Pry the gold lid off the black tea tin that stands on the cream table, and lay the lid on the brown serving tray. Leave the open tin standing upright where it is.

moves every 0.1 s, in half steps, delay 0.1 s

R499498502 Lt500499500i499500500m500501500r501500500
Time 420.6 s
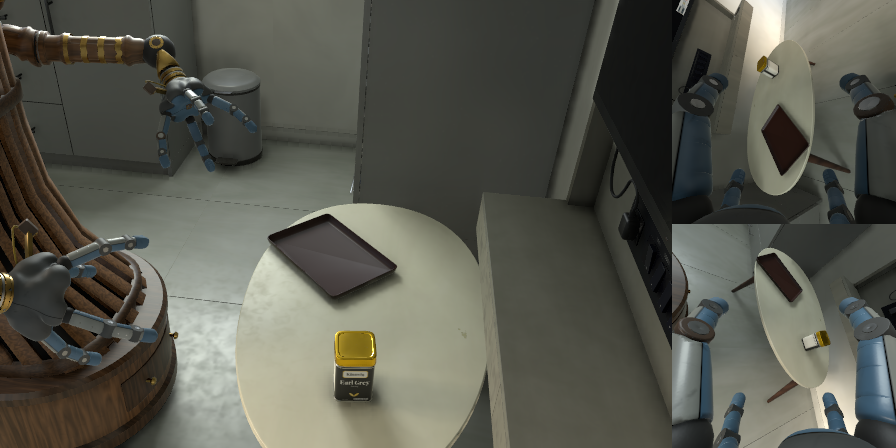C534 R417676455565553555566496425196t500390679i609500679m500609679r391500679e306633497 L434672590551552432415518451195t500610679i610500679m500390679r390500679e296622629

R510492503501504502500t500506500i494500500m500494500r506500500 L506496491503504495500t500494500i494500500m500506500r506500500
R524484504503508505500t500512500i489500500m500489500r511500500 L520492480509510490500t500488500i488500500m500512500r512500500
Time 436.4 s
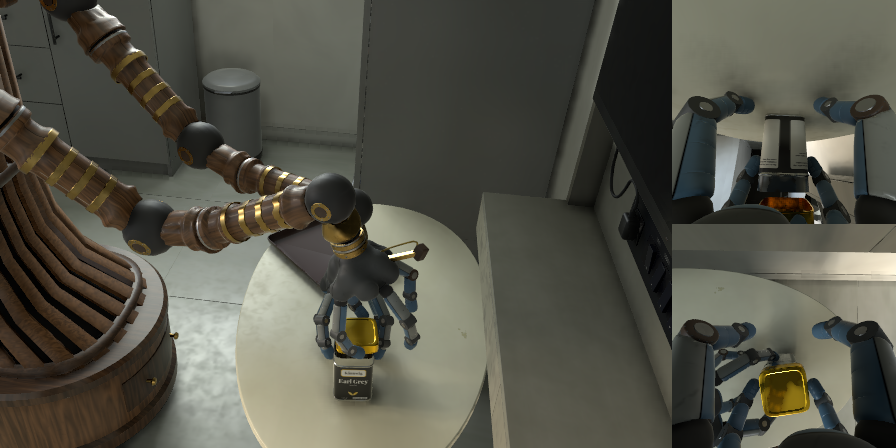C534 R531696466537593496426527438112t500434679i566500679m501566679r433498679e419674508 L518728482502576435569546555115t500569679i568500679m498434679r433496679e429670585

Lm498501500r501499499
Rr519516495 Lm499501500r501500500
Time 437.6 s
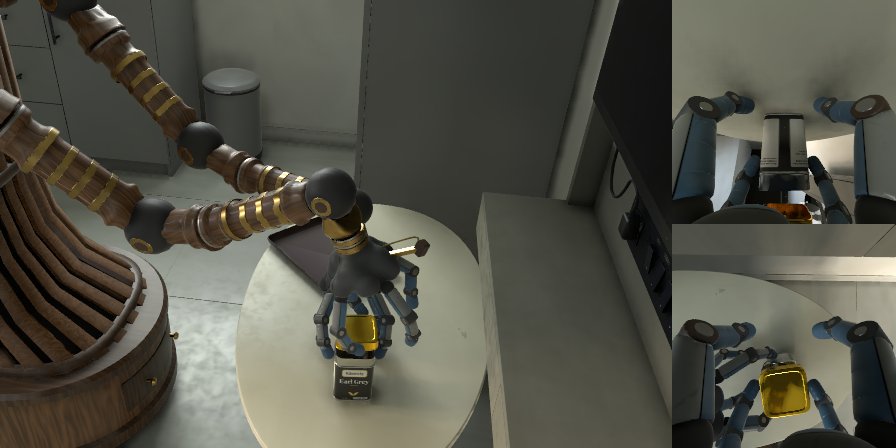C534 R531695465537593496426527438113t500434679i566500679m501567679r432500679e420674508 L518727482502576435569546555117t500569679i568500679m500432679r432499679e429670585

R498482501m484480496 L499494502t500511500i511500500m500488500r489501500
R499476502r522516495 L498492501t500513500i514500500m500486500r486500500
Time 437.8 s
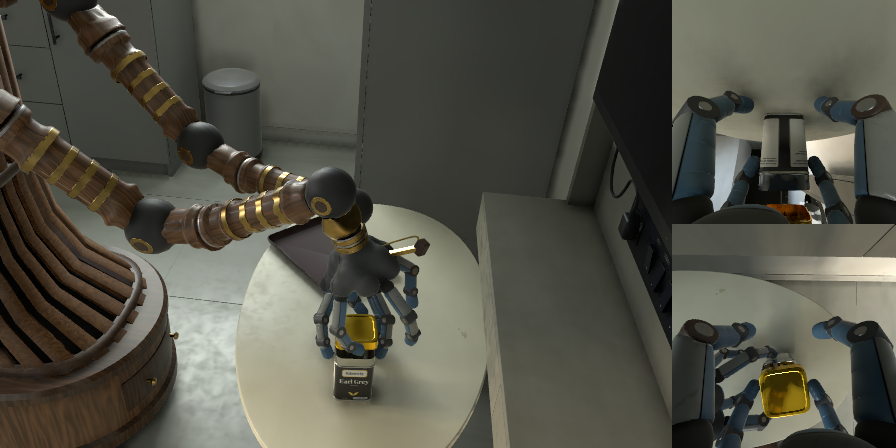C534 R531693465537593496426527438114t500434679i566500679m501567679r432500679e420673508 L519727482502576435569546555127t500574679i573500679m500427679r427500679e430670585

R500474500 L498492501r490500500
R500474500 L498494501t500506500i505500500
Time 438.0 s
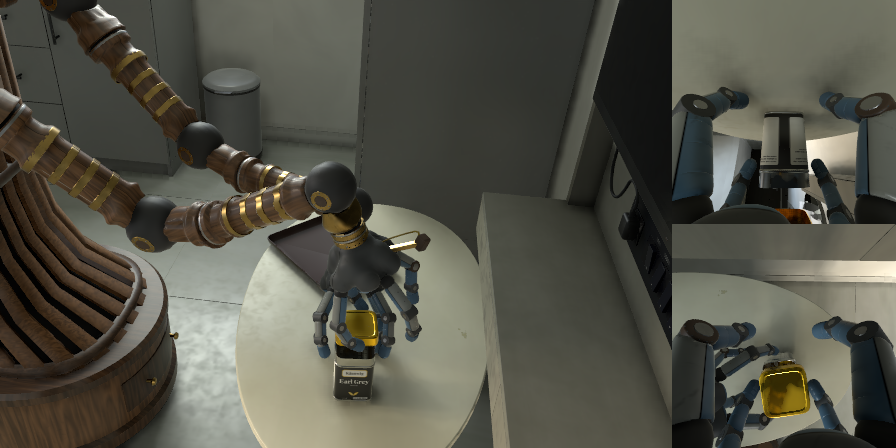C534 R531691465537593496426527438114t500434679i566500679m500567679r432500679e421672508 L518726482502576435569546555142t500581679i581500679m500419679r419500679e429670585

R498476501m484479495 L499494502
R497476503r523516495 L499490510
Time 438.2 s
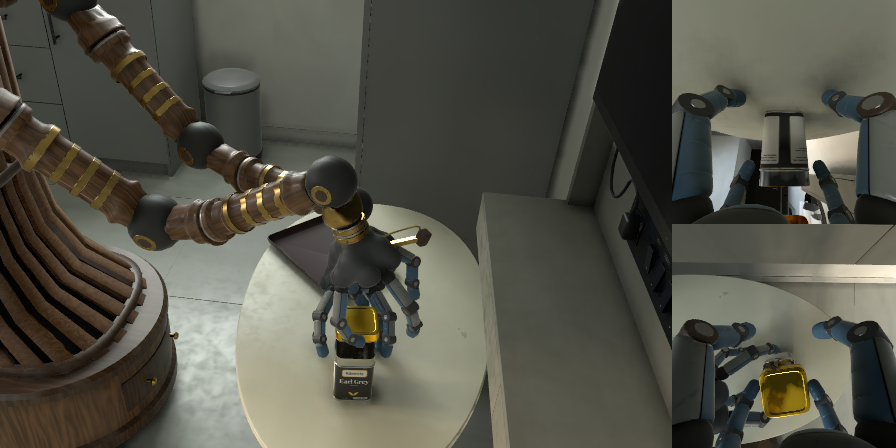C534 R531688465537593496426527438114t500434679i566500679m500567679r432500679e422671508 L518726482502576435569546555146t500583679i582500679m500417679r418500679e429670585

R499474502 L498484524
R499474502m483479495 L497478543t500499500
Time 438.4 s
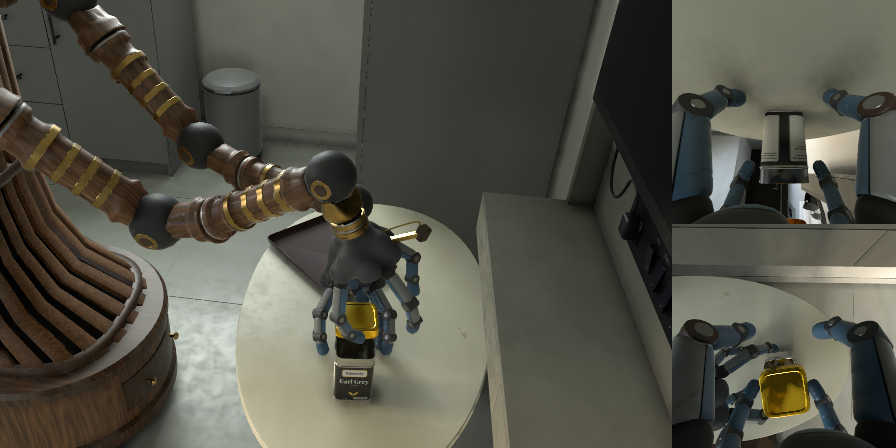C534 R531686465537593496426527438114t500434679i566500679m500567679r432500679e423670508 L519724484502576435569546555147t500584679i582500679m500417679r417500679e429672587

R499474502 L497470559
R499476502m483478495r524517495 L499466576500498500500
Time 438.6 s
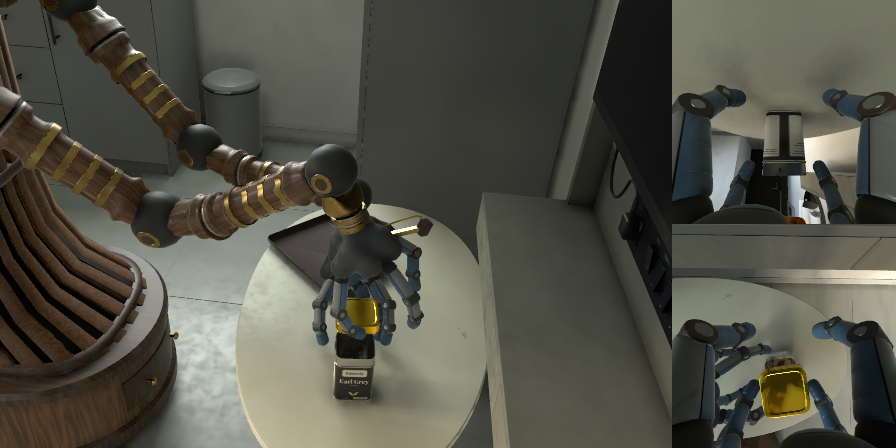C534 R531683465537593496426527438114t500434679i566500679m500568679r432500679e424669508 L518721491502576435570546555146t500583679i582500679m500417679r417500679e427675591

R499476502m484478495 L498468595500494500500
R496478515 L497474605500486500500
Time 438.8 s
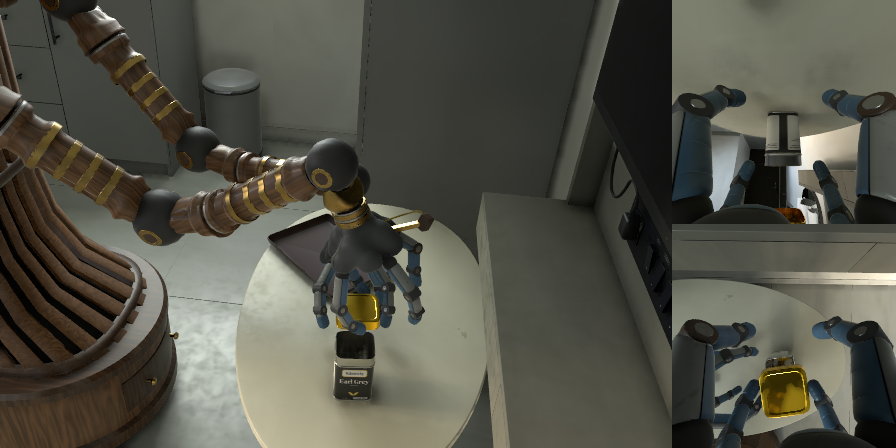C534 R531681465537593496426527438114t500434679i566500679m500568679r433500679e424668508 L518718501505576435568545557146t500583679i582500679m500417679r417500679e424680596

R493482542500498500500m484477495 L501480608500478500500
R493488564r525517495 L501486608500474500500
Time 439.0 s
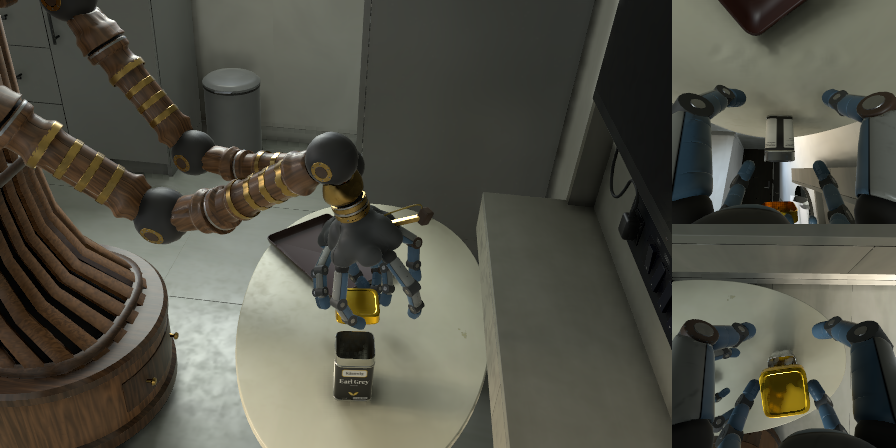C534 R531679469537593496427527437114t500434679i566500679m500568679r433500679e424668510 L519716513510576436563545563146t500583679i582500679m500417679r417500679e419685602

R492490577500498500500 L501488608501474498500
R490496586500496500500 L501488608501474498500
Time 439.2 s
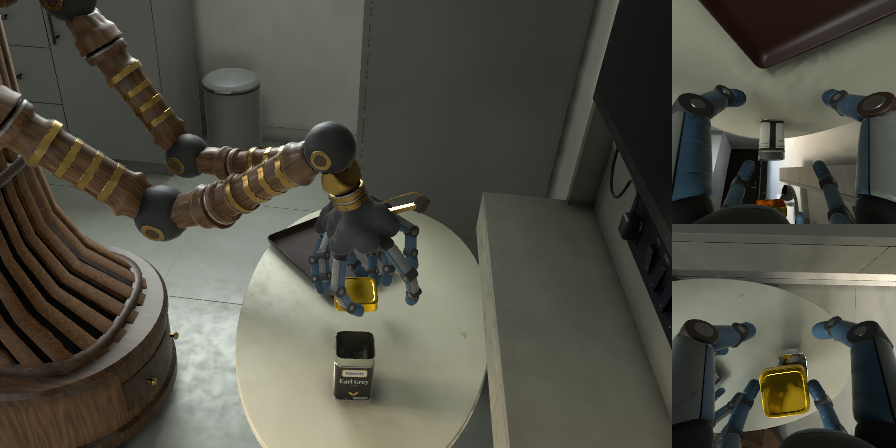C534 R530678478538593496427527437114t500434679i566500679m500568679r433500679e423669514 L519714525518576437557544569146t500583679i582500679m500417679r417500679e414690607

R488506594m484476495r525517494 L503488608501472498500
R489516598499496502500 L503488608499472498500
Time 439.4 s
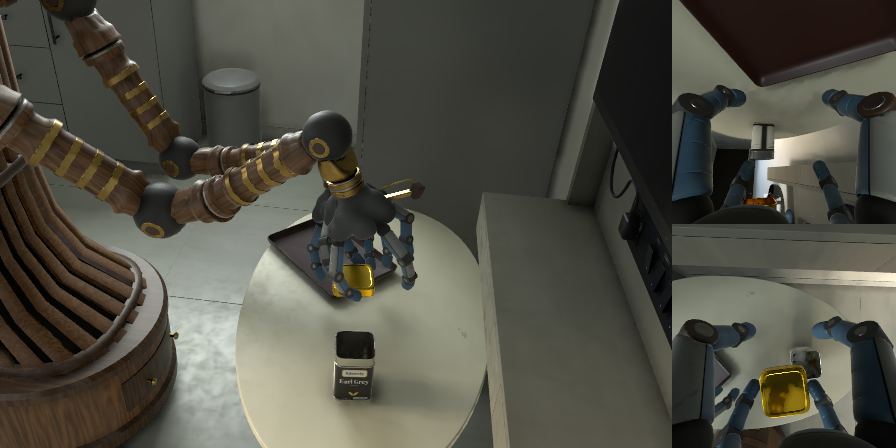C534 R529679488538593497428527436114t500434679i566500679m500568679r433500679e421671519 L519713536525576439550544575146t500583679i582500679m500417679r417500679e409694612

R491528599499494502500 L501488608499474498500e457526524
R489536596 L500490610497474497500
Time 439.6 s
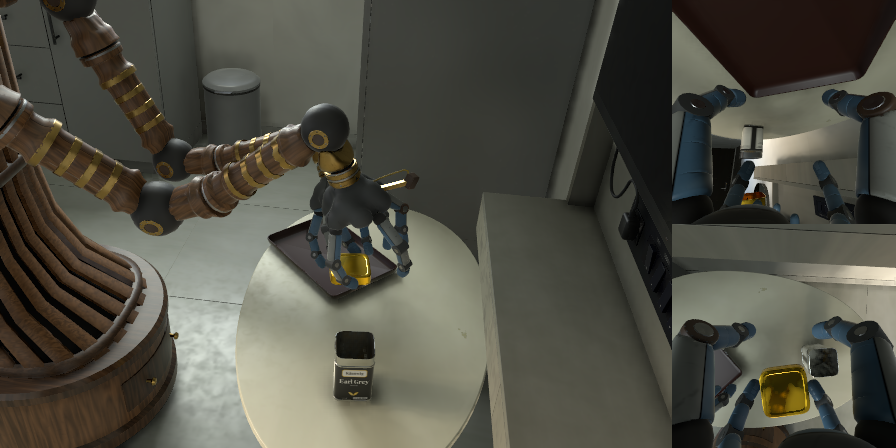C534 R528682499537593497429526434114t500434679i566500679m500568679r433500679e418674523 L520712549532575442542544579146t500583679i582500679m500417679r417500679e404697615

R490540594500496500500m484475494 L501490608497472497500
R488540592500496500500e469524525 L503488608497472497500
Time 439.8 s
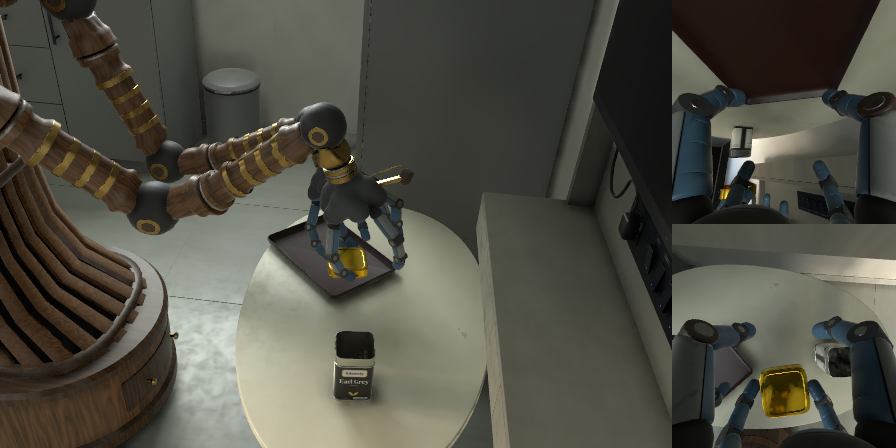C534 R527686509537593497430526433114t500434679i566500679m500568679r433500679e414676527 L520711561539573444534545583146t500583679i582500679m500417679r417500679e398700617

R490540593502496499500r526517493 L503488606495474495500
R488542592502494501500 L503488606495474495500
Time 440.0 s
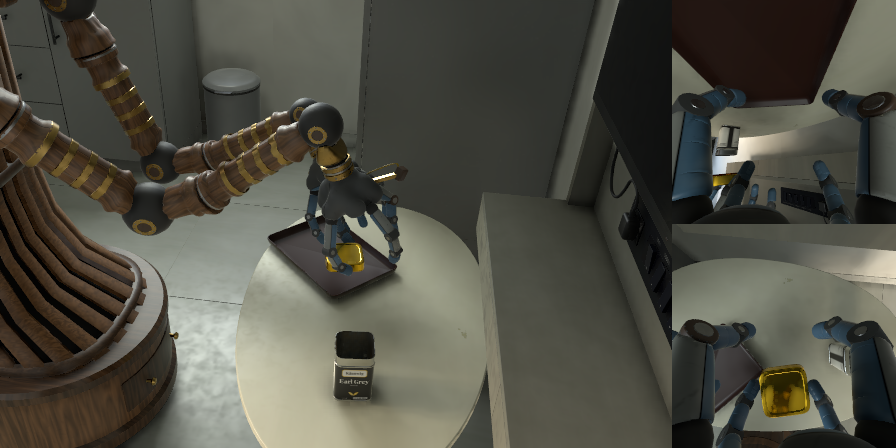C534 R526691520537593498431526432114t500434679i566500679m500568679r433500679e411679530 L521709573546571447527546585146t500583679i582500679m500417679r417500679e394702620

R490540594m484474494 L501488606495474495500
R488540592500496500500 L501488606493474494500
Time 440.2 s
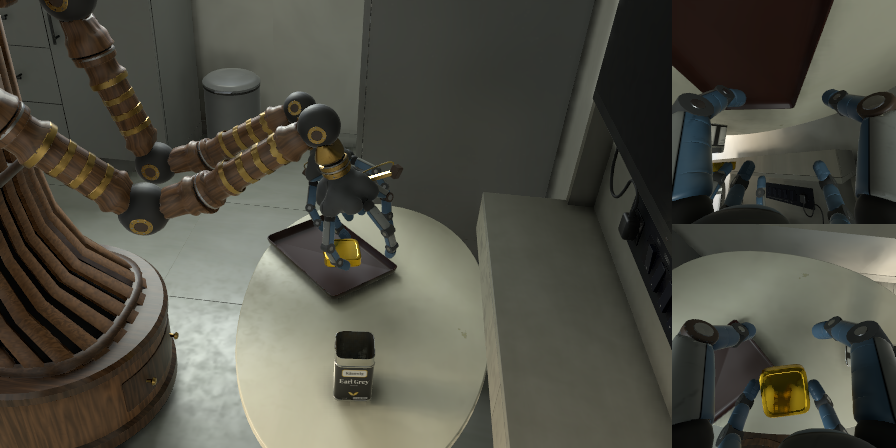C534 R525696530537593499432526431114t500434679i566500679m500568679r433500679e408681533 L521708585552569451519547586146t500583679i582500679m500417679r417500679e390703622

R488542592501496498500 L501490606493474494500
R488540592501496498500 L501488606493474494500
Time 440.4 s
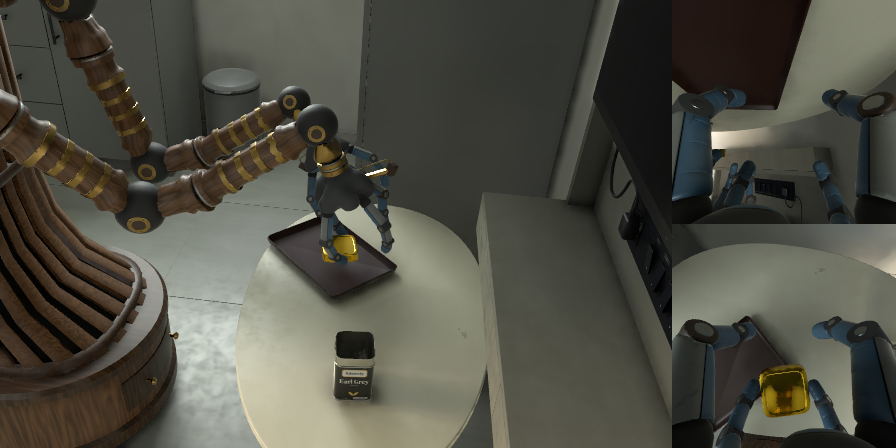C534 R524700541537593499433526430114t500434679i566500679m500568679r433500679e405682536 L522707597558567454511549586146t500583679i582500679m500417679r417500679e387705624

R490540593502494501500m483473494 L501488606491474494500
R490540593502494501500 L500488603491474494500
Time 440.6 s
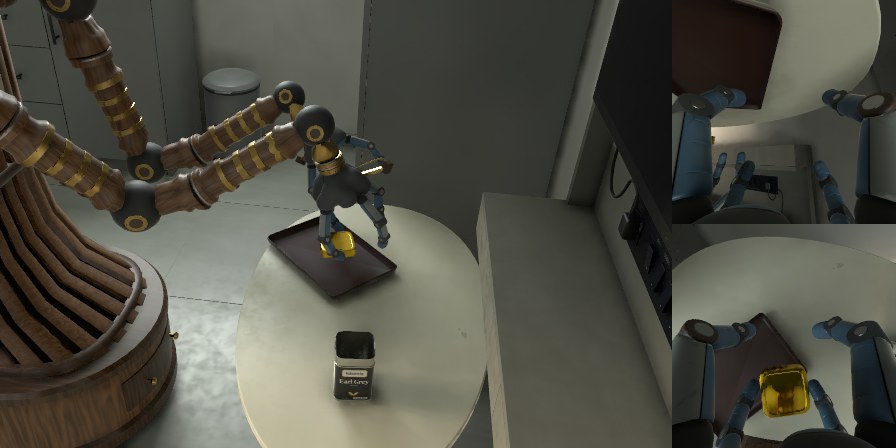C534 R523705551537593500434526429114t500434679i566500679m500568679r433500679e402683539 L522706609564564458504552585146t500583679i582500679m500417679r417500679e384705626

R489540588501496498500r526518493 L502488602492474492500
R490542578501496498500 L501488591492478492500
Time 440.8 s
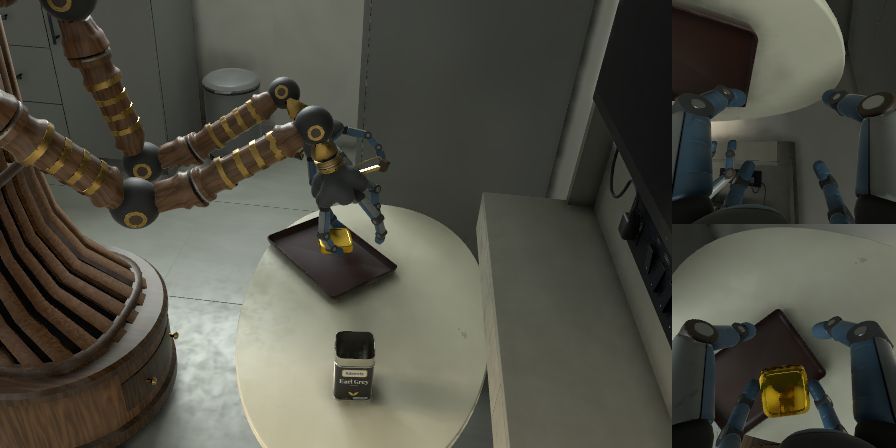C534 R522710561537593500436526428114t500434679i566500679m500568679r433500679e400683542 L523704620570561463497555584146t500583679i582500679m500417679r417500679e381706627

R491544566 L499492574493482494500
R493548552m483472493 L501494552495488497500
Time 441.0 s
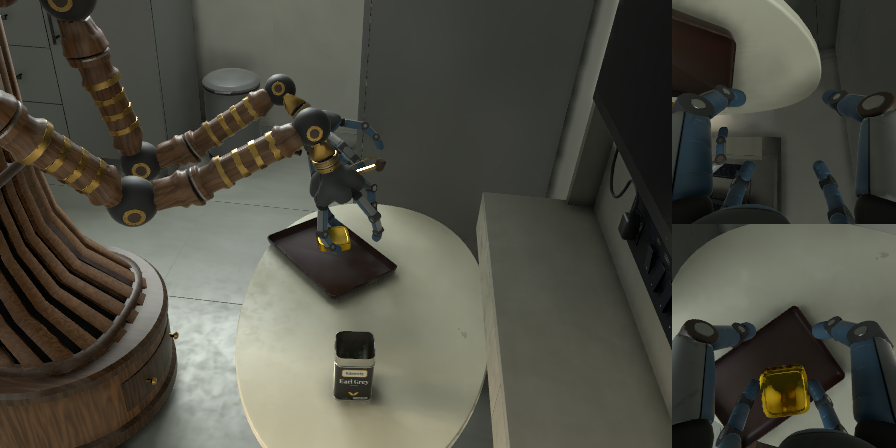C534 R521715569537593500436526427114t500434679i566500679m500568679r433500679e399683544 L523703629574558466493557582146t500583679i582500679m500417679r417500679e380706628

R495552536 L501496521
R496548522
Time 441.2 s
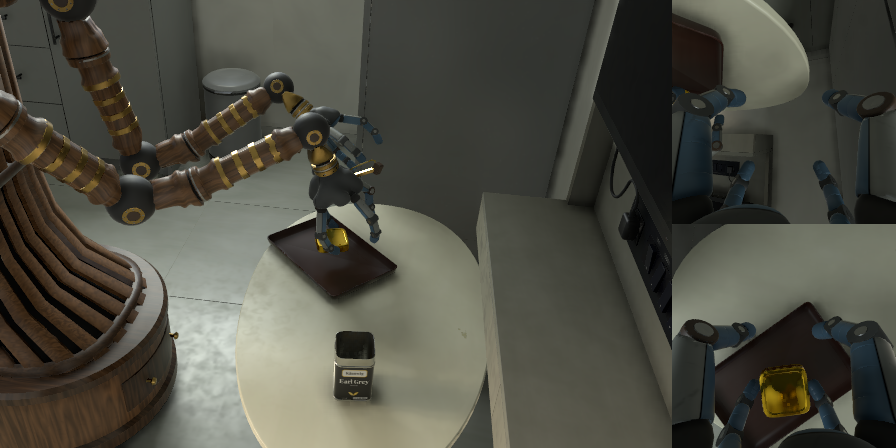C534 R520721573537593500436526427114t500434679i566500679m500568679r433500679e398683545 L523703632575557466492559581146t500583679i582500679m500417679r417500679e380706629

R497542510502498499500
R497534503m483471493
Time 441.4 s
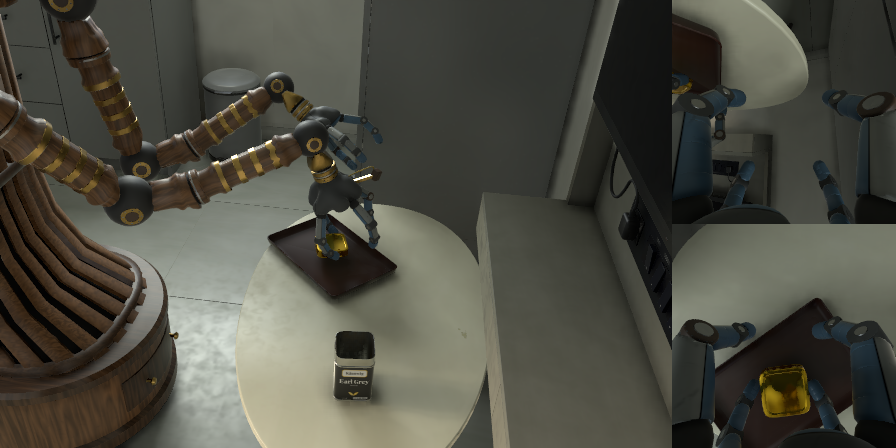C534 R520726575537593501437526427114t500434679i566500679m500568679r433500679e397684544 L523703632575557466492558581146t500583679i582500679m500417679r417500679e380706629

R498524501
R499512502t500494500i506500500m483477494r521519494
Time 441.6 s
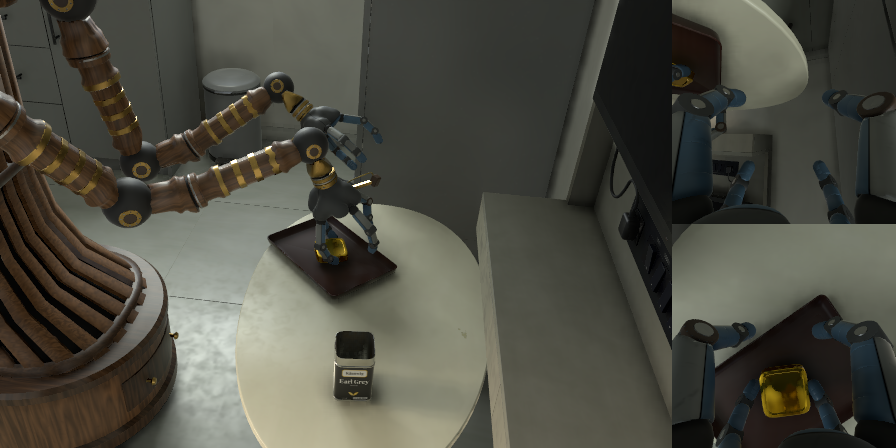C534 R520729575537593501437527427114t500434679i566500679m500567679r433500679e396685544 L523703632575557466491558581146t500583679i582500679m500417679r417500679e380706629

R506500502t500493500i507500500m483479495r518519495
R506494500500500500500m483480495r517519495
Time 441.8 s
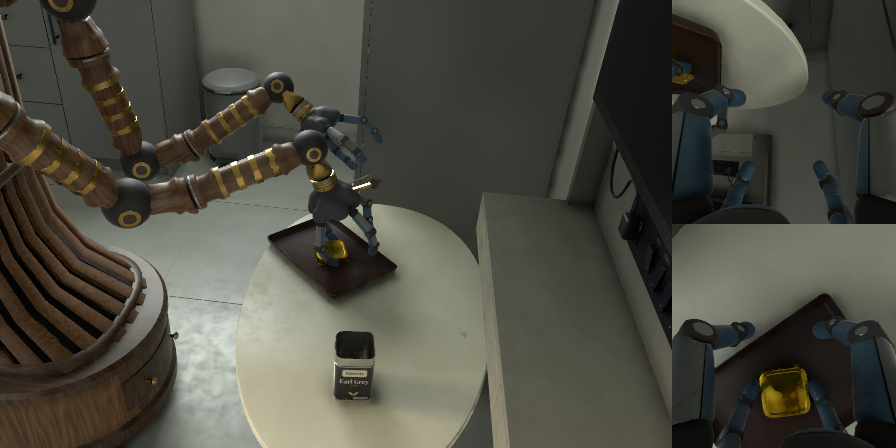C534 R521730575537593502437527427119t500429679i570500679m500568679r432500679e397685544 L523703632575557466491558581146t500583679i582500679m500417679r417500679e380706629

R502496499m483481496r517518496
Rm483482496r517517496
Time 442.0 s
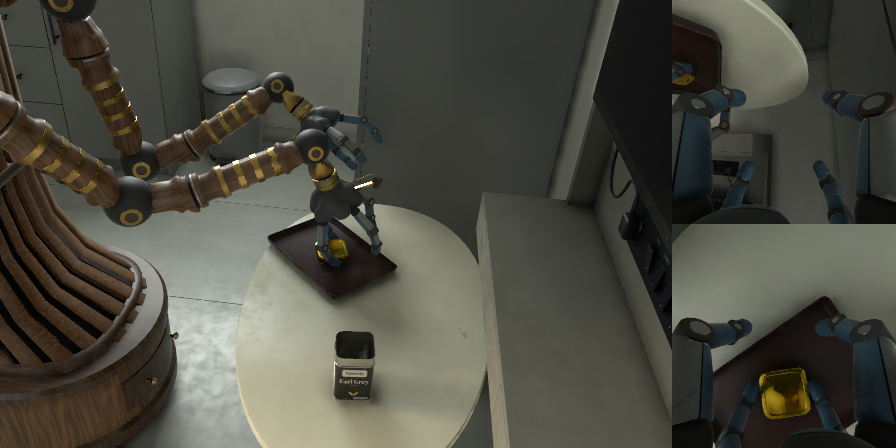C534 R521729575537593501437526427122t500427679i572500679m499568679r430502679e397684544 L523703632575557466491558581146t500583679i582500679m500417679r417500679e380706629

Ri501500500m484483496
Rm485483496r517516496
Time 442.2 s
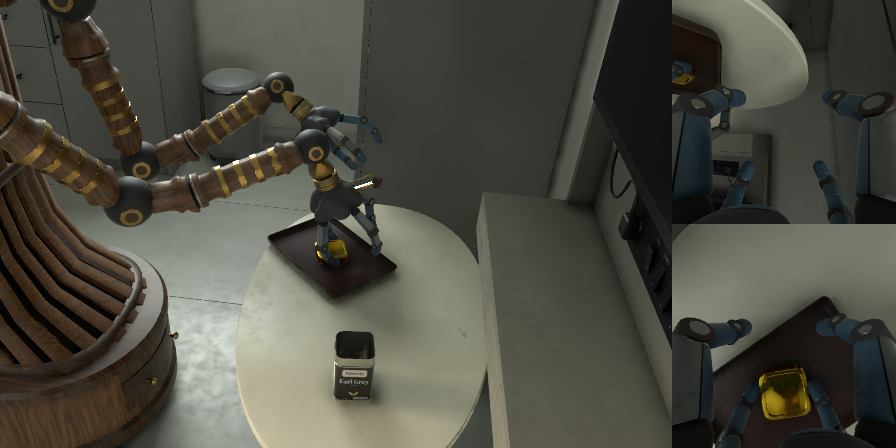C534 R521729575537593501437526427123t500427679i573500679m498569679r429503678e397684544 L523703632575557466491558581146t500583679i582500679m500417679r417500679e380706629

Rm486484496r517515497
Rm486484497r517514497
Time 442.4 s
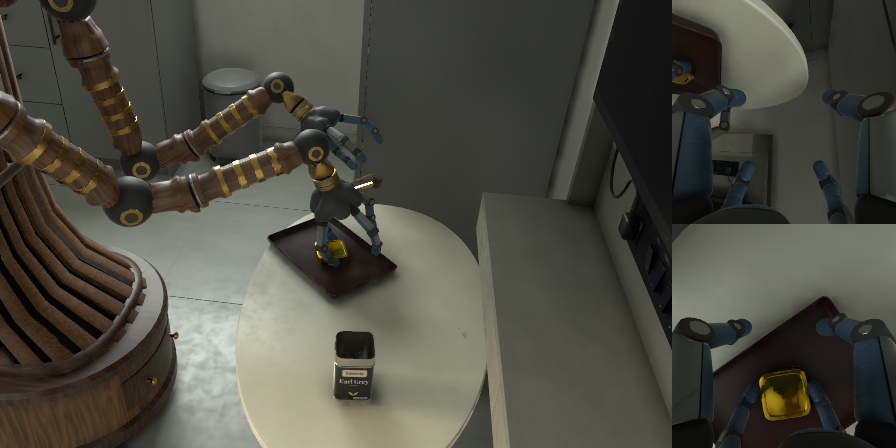C534 R521729575537593501437527427124t500427679i573500679m498570679r429503678e397684544 L523703632575557466491558581146t500583679i582500679m500417679r417500679e380706629

R499500498m487484497r517513497 L499498498
Rr516512497
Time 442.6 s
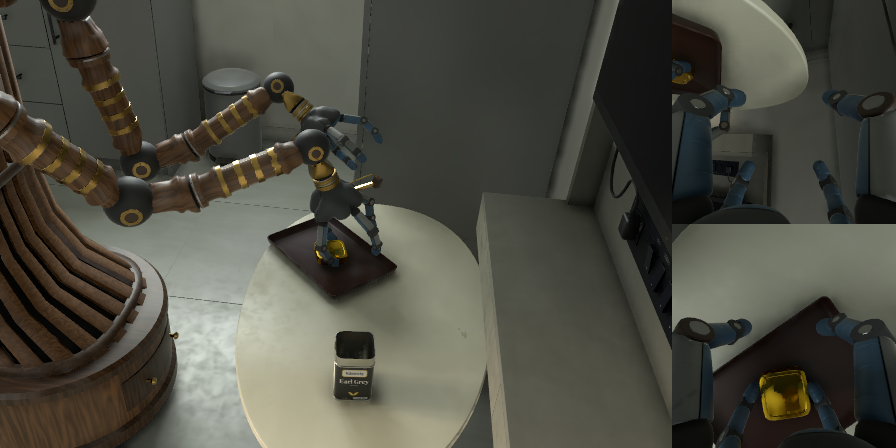C534 R521729575537593501437527427124t500427679i573500679m497571679r429503678e397684544 L523703632575557466491558581146t500583679i582500679m500417679r417500679e380706629

R499498498m488485497r516512498
Rm488485498r515511498
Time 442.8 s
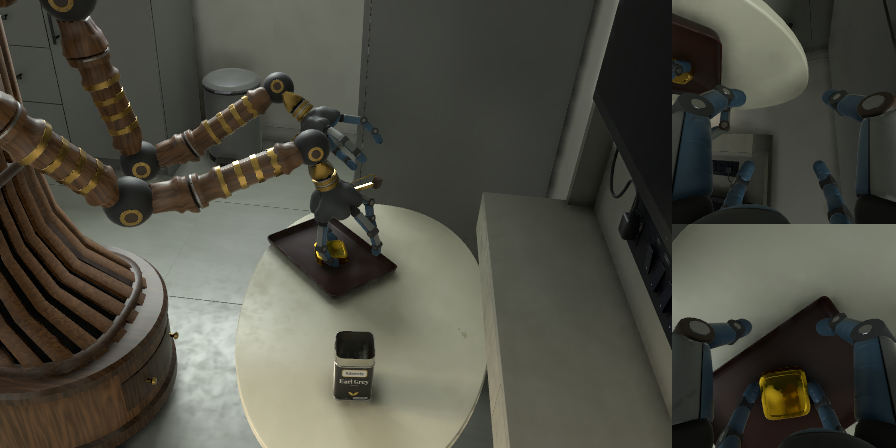C534 R521730575537593502437527427124t500427679i573500679m497571679r429503678e397684544 L523703632575557466491558581146t500583679i582500679m500417679r417500679e380706629

Rm489486498
Rt500498500i502500500m490488498r513510498
R504498499t500492500i508500500m490494499r506509499
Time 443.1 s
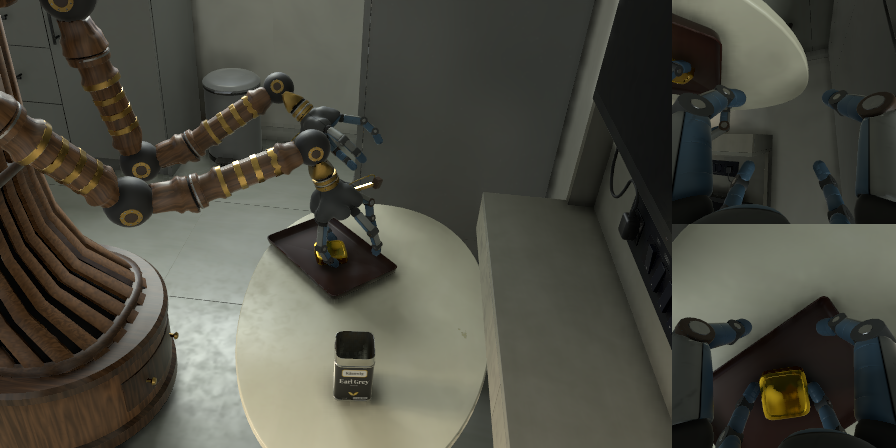C534 R521729575537593502437527427125t500427679i573500679m497571679r429503679e397684544 L523703632575557466491558581146t500583679i582500679m500417679r417500679e380706629

R509496498t500487500i513500500m490502500r498509500
R511494499t500484500i517500500m492511501r489508501
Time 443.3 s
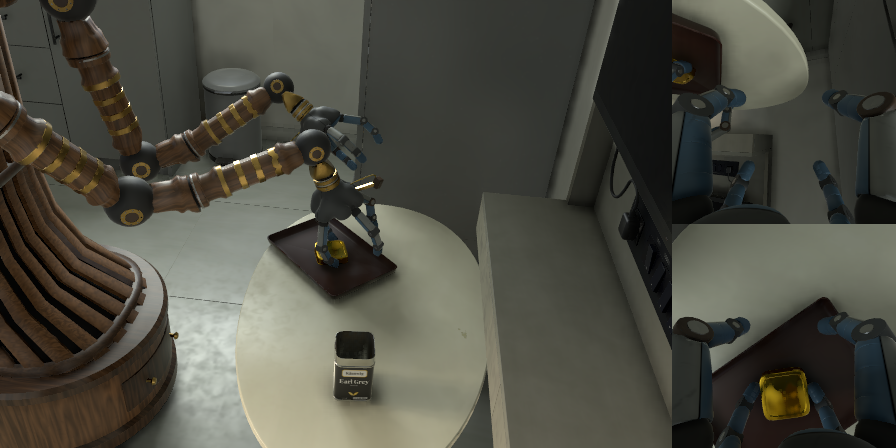C534 R522729575537593501437526427135t500419679i580500679m495573679r426505679e398683544 L523703632575557466491558581146t500583679i582500679m500417679r417500679e380706629

R510494501i512500500m493513501r488507501
R508496500m494513500r488506500
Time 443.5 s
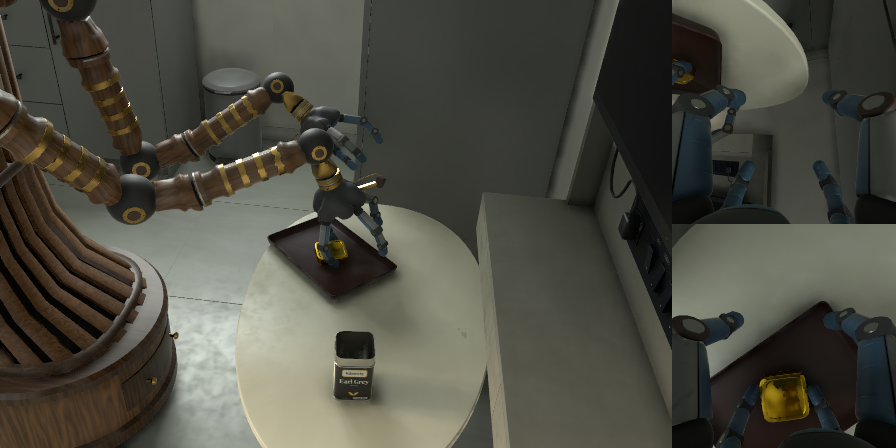C534 R524728575537593501437526427151t500410679i590500679m490580680r419509680e399682545 L523703632575557466491558581146t500583679i582500679m500417679r417500679e380706629

R504498499m497512500r489500500
R502498499m500512499r490497500
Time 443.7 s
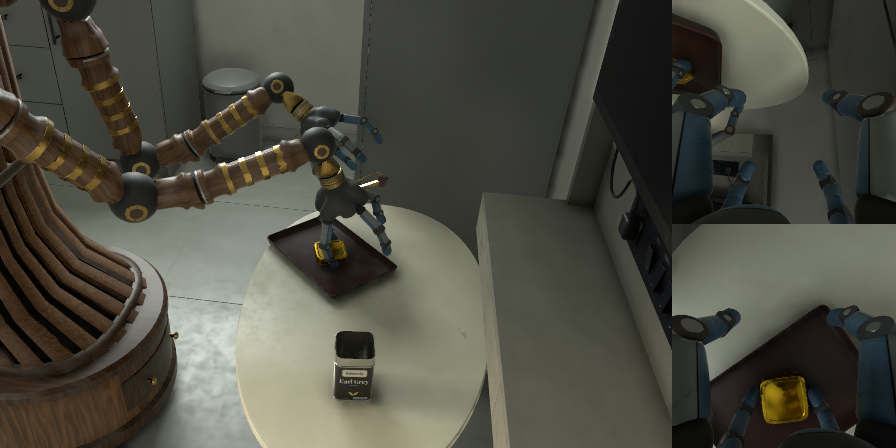C534 R525728575537593501437526427157t500409679i591500679m488585680r414511680e400681545 L523703632575557466491558581146t500583679i582500679m500417679r417500679e380706629

R501496498m503511499r491495500
R498486499m504509499r494495499
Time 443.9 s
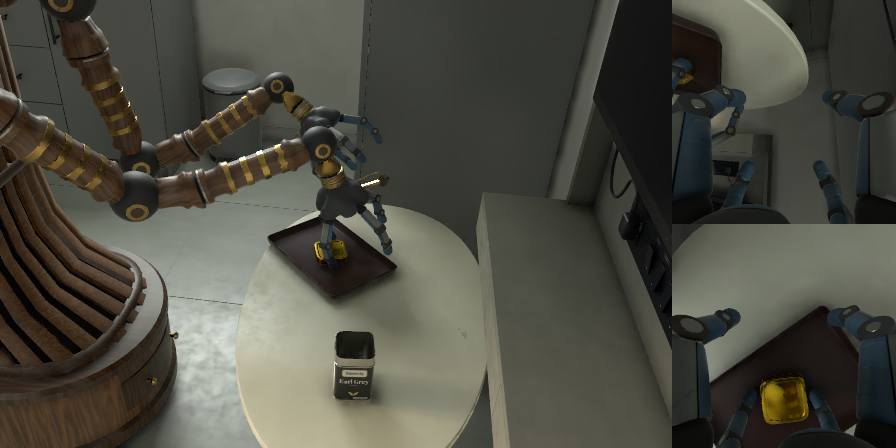C534 R525728575537593501437526427164t500409679i591500679m489592679r408508680e401681545 L523703632575557466491558581146t500583679i582500679m500417679r417500679e380706629

R496472499m505506499r497494499
R494454498m509499500r501494499
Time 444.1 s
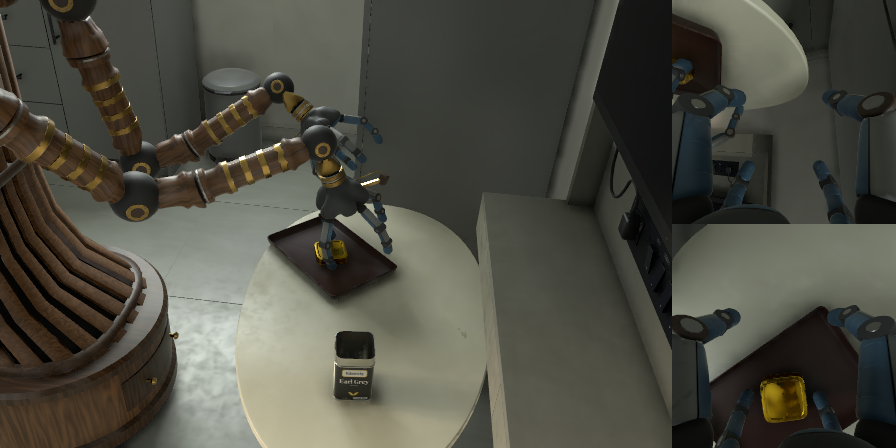C534 R525725575537593501437526427168t500409679i591500679m492596679r405505679e400681545 L523703632575557466491558581146t500583679i582500679m500417679r417500679e380706629

R490442497501500498500m508496500r503496500
R477436494500500492500r503498500
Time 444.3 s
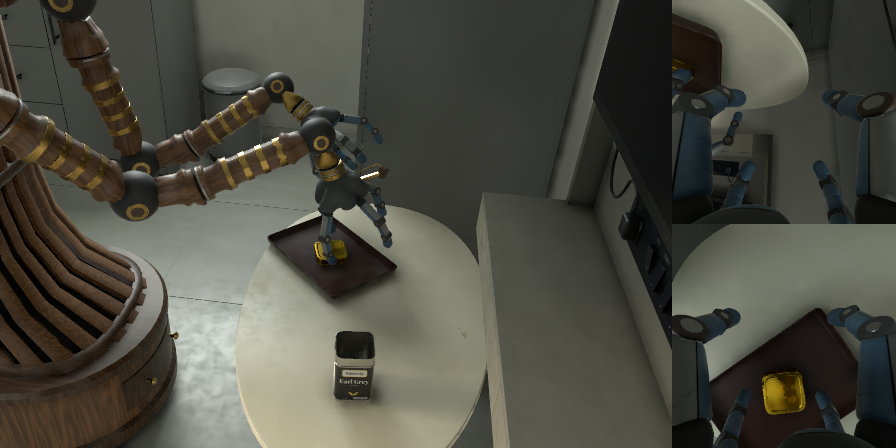C534 R524719575538593502437527427166t500408679i591500679m498594679r407501679e400681546 L523703632575557466492558581146t500583679i582500679m500417679r417500679e380706629

R464438486500500484500
R448440478501500473500
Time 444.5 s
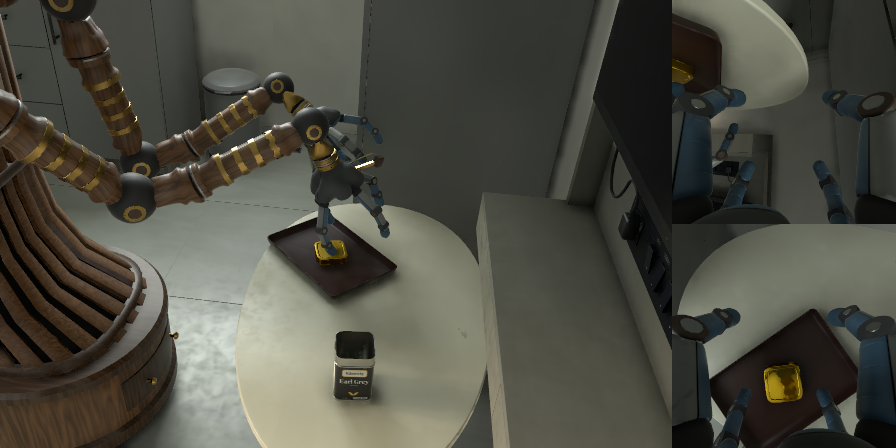C534 R520712574544590502439531427165t500408679i591500679m500592679r408501679e396685545 L523703632575557466492558581146t500583679i582500679m500417679r417500679e380706629

R437442471500500467500
R435446471500500467500
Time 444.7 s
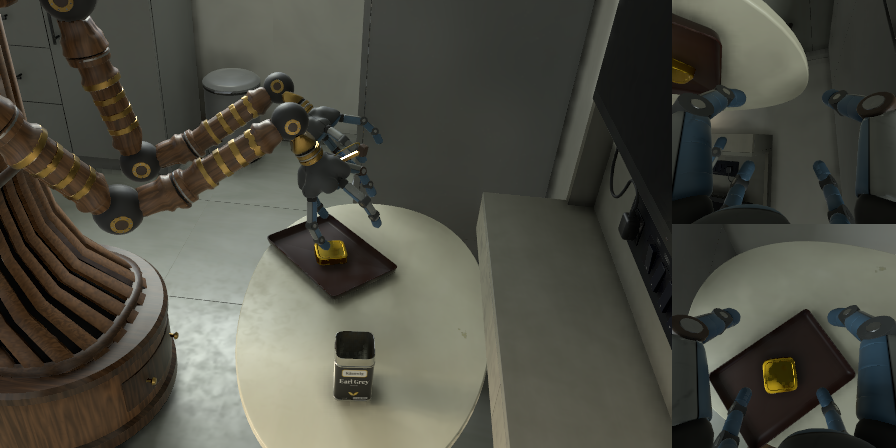C534 R514705571555584503444539427164t500408679i591500679m500592679r408501679e386692540 L523703632575557466492558581146t500583679i582500679m500417679r417500679e380706629

R443452475499500471500
R452460479500502475500
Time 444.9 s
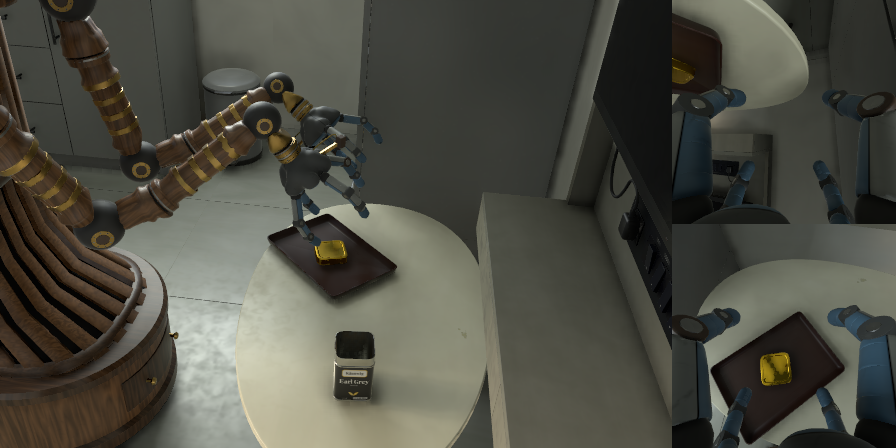C534 R508699568564577503449545427164t500408679i591500679m500592679r408501679e378698536 L523703632575557466492558581146t500583679i582500679m500417679r417500679e380706629

R461470484501502482500
R478482490501500490500
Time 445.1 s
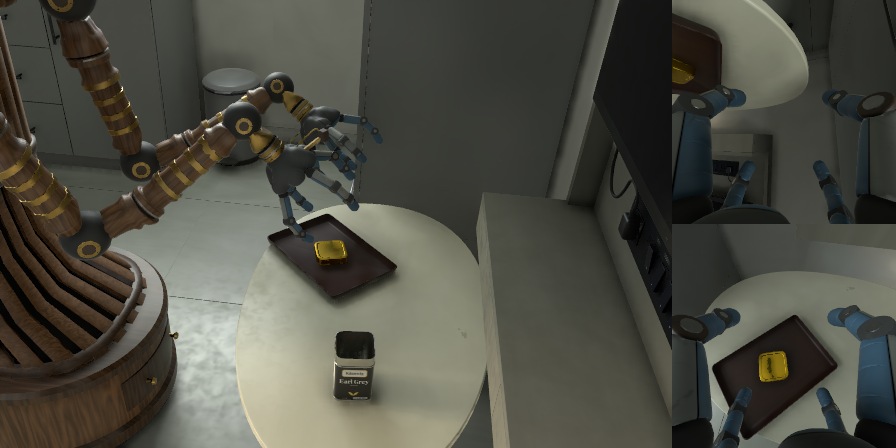C534 R503696566569572503452549428164t500408679i591500679m500592679r408501679e373700532 L523703632575557466492558581146t500583679i582500679m500417679r417500679e380706629

R493494496499500496500
hold
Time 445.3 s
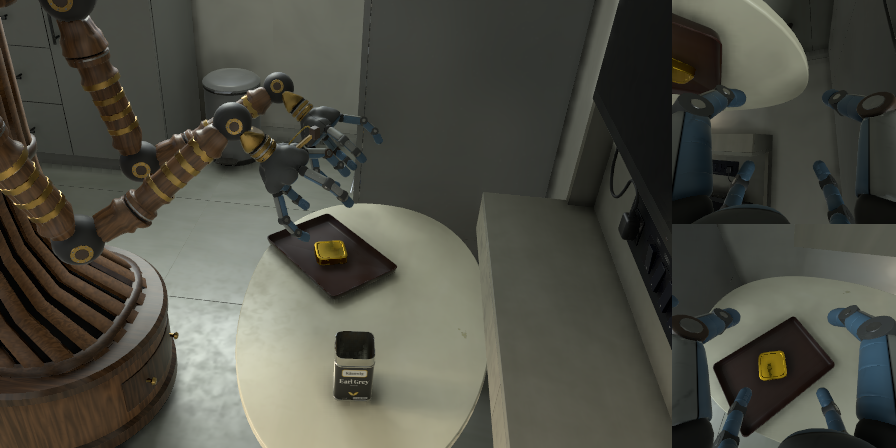C534 R503695566571571503453550428164t500408679i591500679m500592679r408501679e371701531 L523703632575557466492558581146t500583679i582500679m500417679r417500679e380706629

hold
hold
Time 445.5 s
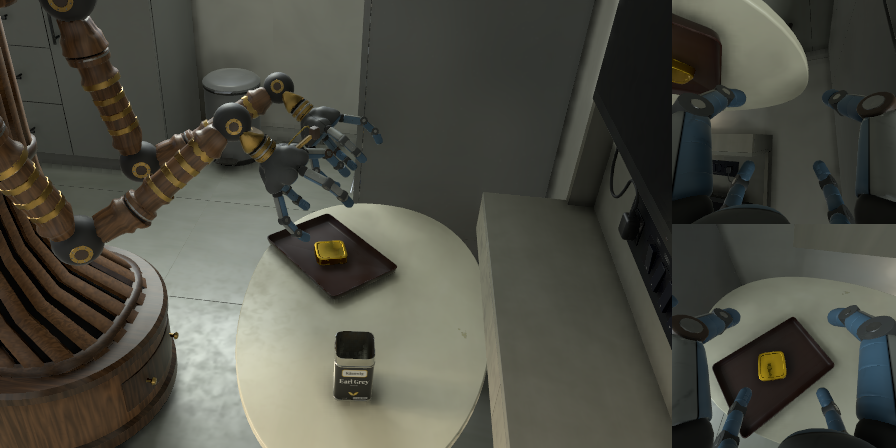C534 R503695566571571502453550428164t500408679i591500679m500592679r408501679e371701531 L523703632575557466491558581146t500583679i582500679m500417679r417500679e380706629

hold
R499498498
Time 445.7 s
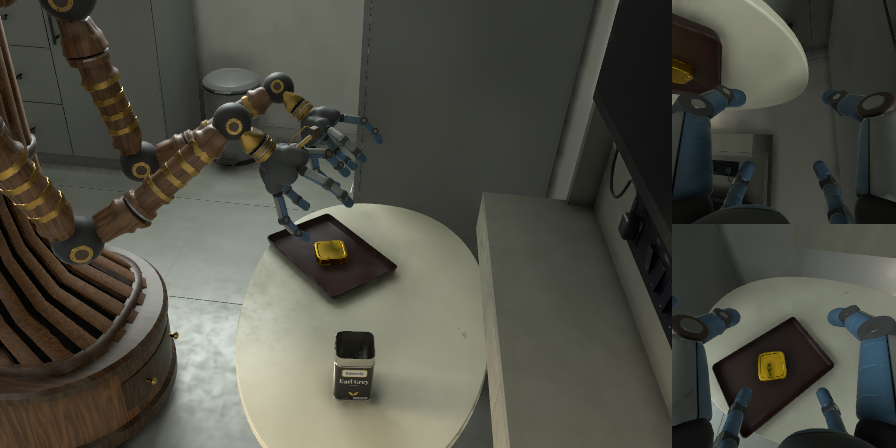C534 R503695566571571502453550428164t500408679i591500679m500592679r408501679e371701531 L523703632575557466491558581146t500583679i582500679m500417679r417500679e380706629

hold
hold
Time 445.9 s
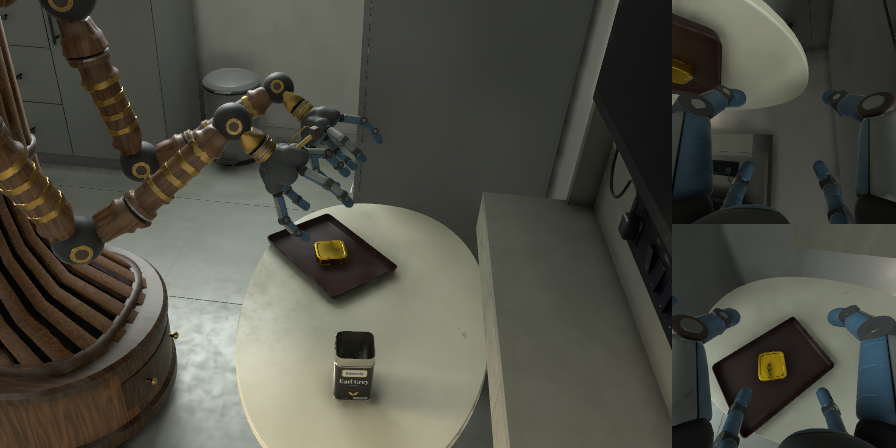C534 R503695566571571502453550428164t500408679i591500679m500592679r408501679e371701531 L523703632575557466491558581146t500583679i582500679m500417679r417500679e380706629

hold
hold
